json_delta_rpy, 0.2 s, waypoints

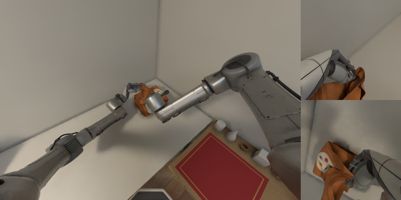R 667 11 114, 89 35 -30, -22 -24 -94, 28, tips 15 29 134, 25 72 136, 6 72 135, -11 73 132. L 773 61 142, 21 -98 3, -97 -21 -15, 0, tips 17 -44 135, 27 -58 136, 6 -57 136, -11 -51 132. Base. Head 0 46. Camera 137 1 672, 69 0 -72, 0 -100 0

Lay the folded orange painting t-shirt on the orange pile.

{"right": {"position": {"x": 4.5, "y": 6.1, "z": -1.4}, "rotation": {"roll": -0.1, "pitch": 5.3, "yaw": -0.2}, "thumb": {"thumb_x": -0.1, "thumb_y": -0.8, "thumb_z": 0.0}, "middle": {"middle_x": 0.0, "middle_y": 0.1, "middle_z": 0.0}, "ring": {"ring_x": -0.4, "ring_y": 0.5, "ring_z": 0.1}}, "left": {"position": {"x": -0.1, "y": 0.0, "z": 0.1}, "rotation": {"roll": -0.1, "pitch": 0.0, "yaw": 0.0}, "thumb": {"thumb_x": 2.0, "thumb_y": -18.1, "thumb_z": -6.9}, "index": {"index_x": -3.6, "index_y": 12.5, "index_z": -4.9}, "middle": {"middle_x": -0.1, "middle_y": 6.5, "middle_z": -3.2}, "ring": {"ring_x": 0.0, "ring_y": 0.1, "ring_z": 0.0}}, "base": {"forward": 0.1, "left": 0.0, "turn_left": 0.0}}
